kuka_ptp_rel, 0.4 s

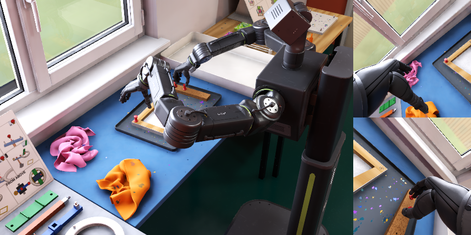R joints 80 46 -93 101 47 -63 66, 588 -175 69, 1 0 -100, 100 1 1, 35, tips 13 15 105, 18 63 105, 3 63 105, -11 63 102, -23 65 92. L joints 124 65 -111 116 78 -69 54, 518 263 256, 0 0 -100, -100 0 0, 81, tips 13 10 103, 18 -89 104, 3 -90 105, -11 -90 102, -24 -88 86. Torso joints 633. Base. Camera -282 1323 1193, 41 -68 -61, -86 -51 -1

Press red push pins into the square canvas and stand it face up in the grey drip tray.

R: PTP_REL {A1 1.12, A2 1.84, A3 -1.82, A4 0.66, A5 0.54, A6 1.63, A7 -0.22}
R: GRIP(35.5)
L: PTP_REL {A1 -0.05, A2 -0.04, A3 -0.03, A4 0.02, A5 -0.07, A6 0.04, A7 0.07}
